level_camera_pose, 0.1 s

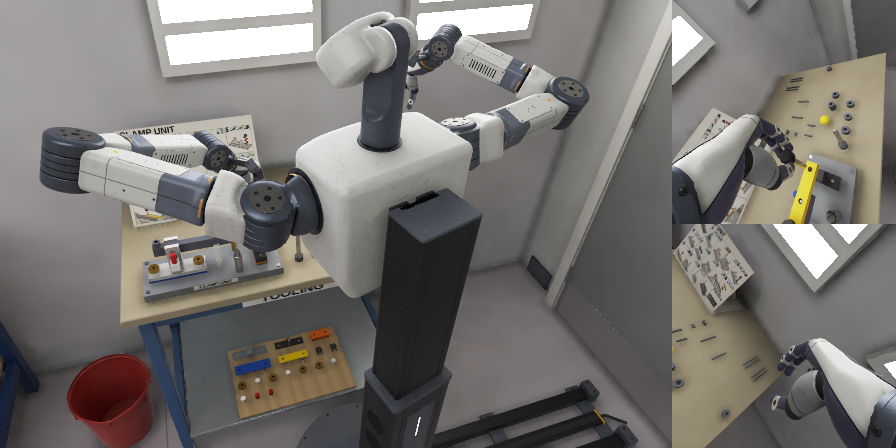R 201 629 1330, 0 100 1, -68 0 73, 36, tips 15 21 124, 24 72 125, 6 72 125, -10 40 66, -22 39 59. L -208 774 1062, 6 100 2, -45 4 -89, 12, tips 15 -34 124, 24 -62 125, 5 -60 124, -10 -43 56, -22 -42 51. Base. Camera 1015, 1 63 77, 100 -2 0
R550657583500600501432500573036t500500500i500500500m500500500r500500500l500500500 L448694516506600502455504411012t500500500i500500500m500500500r500500500l500500500 B500500500

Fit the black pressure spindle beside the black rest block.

Rt500499500 L448696515507600501455504411000t503479492i497514495m500507497
